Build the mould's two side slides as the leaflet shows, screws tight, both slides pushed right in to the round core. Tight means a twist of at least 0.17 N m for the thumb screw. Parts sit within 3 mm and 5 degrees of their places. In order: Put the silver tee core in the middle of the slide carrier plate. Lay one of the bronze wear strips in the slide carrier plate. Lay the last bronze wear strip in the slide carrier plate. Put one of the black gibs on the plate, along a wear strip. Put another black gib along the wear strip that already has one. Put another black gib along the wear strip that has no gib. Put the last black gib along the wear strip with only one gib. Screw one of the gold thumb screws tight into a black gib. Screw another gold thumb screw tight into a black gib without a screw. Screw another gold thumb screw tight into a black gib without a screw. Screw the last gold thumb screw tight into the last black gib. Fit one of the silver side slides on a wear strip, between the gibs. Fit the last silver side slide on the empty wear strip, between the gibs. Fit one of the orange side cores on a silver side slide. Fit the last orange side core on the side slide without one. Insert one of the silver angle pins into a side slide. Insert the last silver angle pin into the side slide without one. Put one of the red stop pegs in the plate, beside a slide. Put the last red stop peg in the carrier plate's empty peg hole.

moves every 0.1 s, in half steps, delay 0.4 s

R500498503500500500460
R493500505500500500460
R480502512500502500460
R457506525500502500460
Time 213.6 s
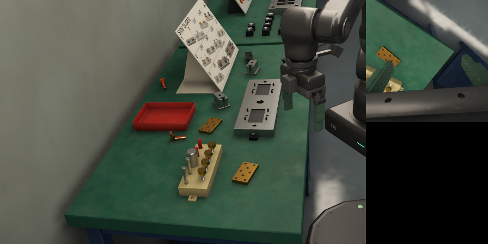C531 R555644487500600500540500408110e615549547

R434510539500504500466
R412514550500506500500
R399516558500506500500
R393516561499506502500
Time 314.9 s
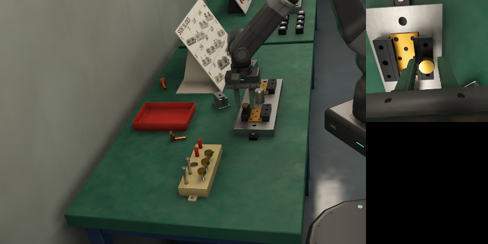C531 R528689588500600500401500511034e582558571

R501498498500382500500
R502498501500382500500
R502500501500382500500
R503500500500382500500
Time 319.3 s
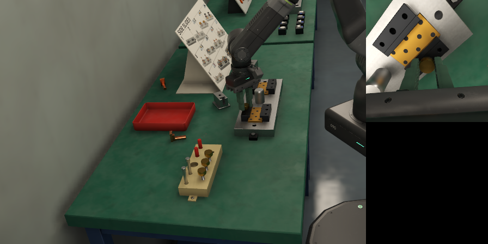C531 R528690588500600500412500452024e582558571

R501500498500618500500
R501500498500618500500
R501500498500610500500
R501500498500568500500
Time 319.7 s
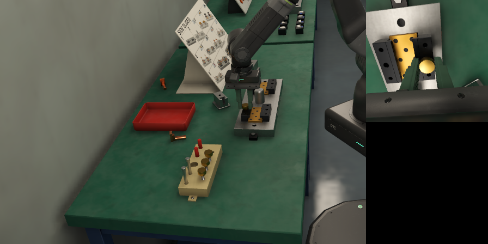C531 R528690588499600500407500538024e582558571

R501500498500524500500
hold
hold
R501500498500500500515
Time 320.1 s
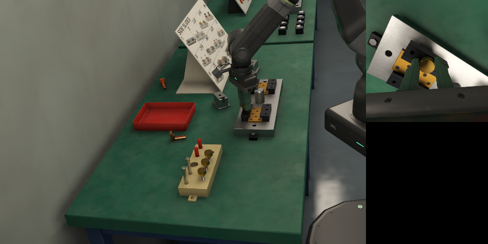C531 R528690588500600500469500595024e582558571

R501500498500500500510
hold
hold
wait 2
R503498500500492500500
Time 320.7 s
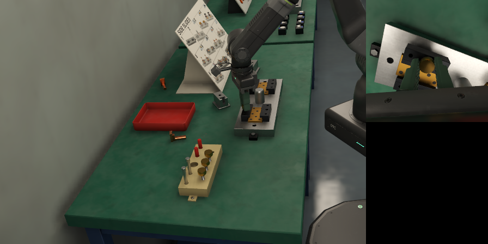C531 R528690588500600500479500598024e582558571

R503498500500452500500
R503498500500408500500
R502498501500388500500
R502500501500384500500
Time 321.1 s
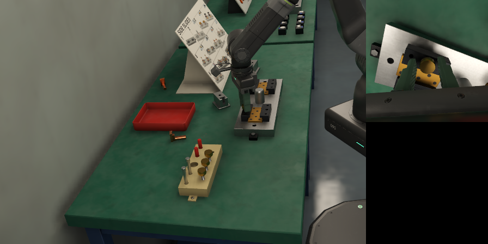C531 R528690588500600500479500598034e582558571

R501500498500384500500
R501498498500384500500
R501498498500384500500
R503500500500384500500
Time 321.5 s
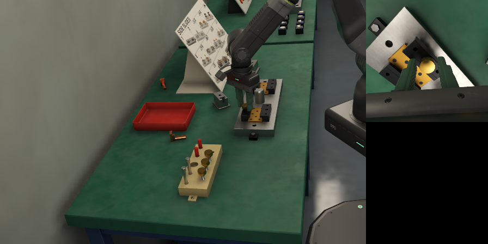C531 R528690588500600500429500571034e582558571

R503500500500384500500
R503498500500384500500
R501498498500384500500
R501498498500384500500
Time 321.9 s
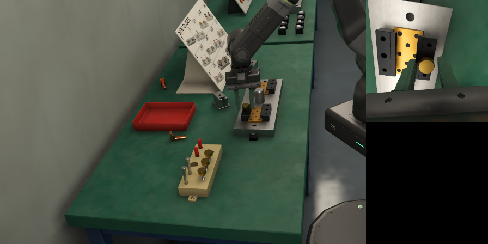C531 R528690588500600500400500491034e582558571

R502500501500384500500
R502500501500384500500
R501498498500384500500
R501498498500384500500
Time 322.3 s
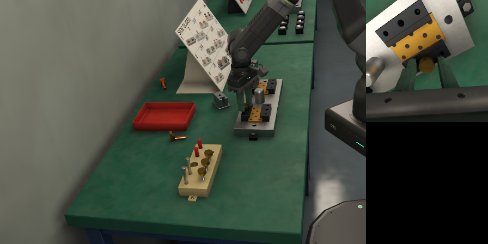C531 R528690588500600500444500417034e582558571

R503498500502384501500
R503500500502384501500
R503498500500382500500
R501498498500390500467
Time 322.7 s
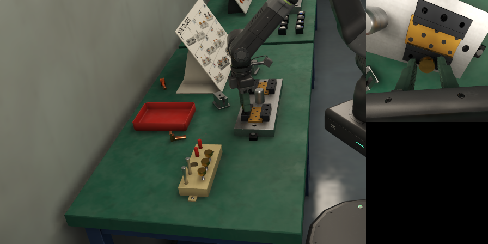C531 R528690588500600500528500404034e582558571

R500498500500434500500
R503500500500478500500
R503500500500496500500
hold
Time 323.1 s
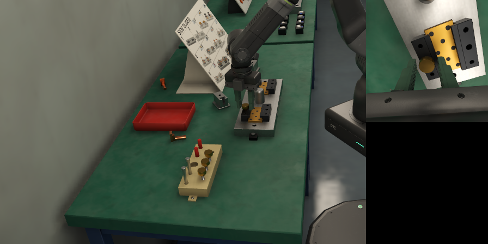C531 R528690588500600500592500460034e582558571

hold
R500500500500508500500
R500500500500550500500
R500500500500594500500
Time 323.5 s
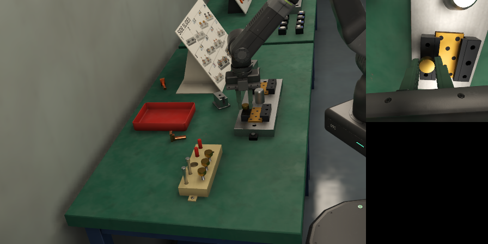C531 R528690588500600500599500490024e582558571

R501500498500612500500
R501500498500616500500
R501500498500616500500
R501500498500616500500
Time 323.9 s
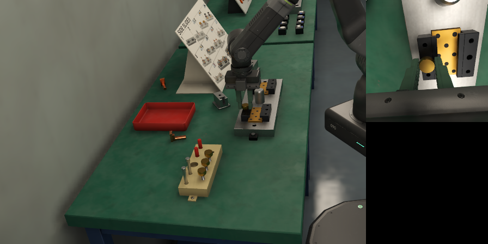C531 R528690588500600500594500465024e582558571

R501500498500616500500
R501500498500616500500
R501500498500616500500
R501500498500616500500
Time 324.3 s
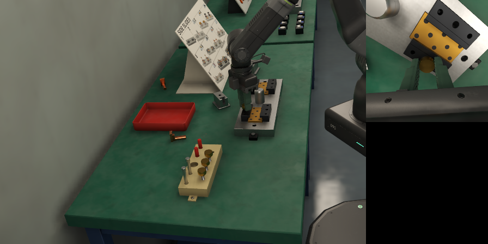C531 R528690588500600500533500406024e582558571

R501500498500616500500
R501500498500618500500
R501500498500618500500
R501498498500620500500
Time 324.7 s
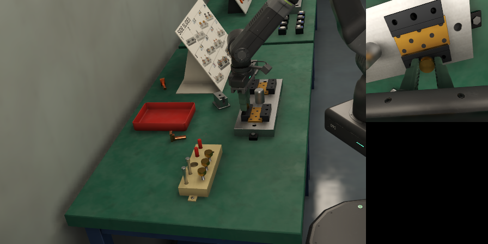C531 R528690588500600500449500414024e582558571

R501498498500620500500
R501498498499620502500
R501498498500618503500
R501498498500618500500
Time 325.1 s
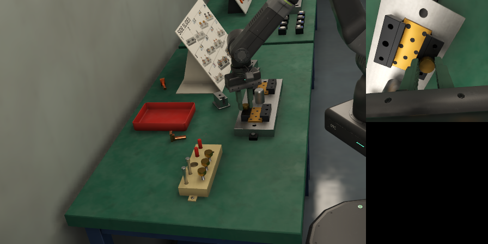C531 R528690588500600500401500484025e581558571

R501500498500618500500
R503500500500612500500
R503500500500570500500
R503500500500526500500
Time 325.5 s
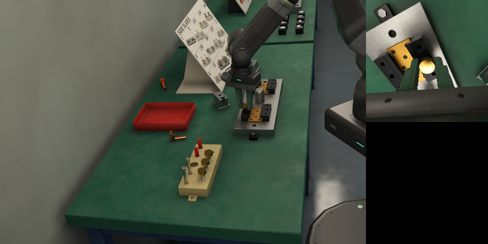C531 R528690588500600500425500566025e582558571

R503498500500506500500
hold
R503498500500502500515
R503498500500502500512
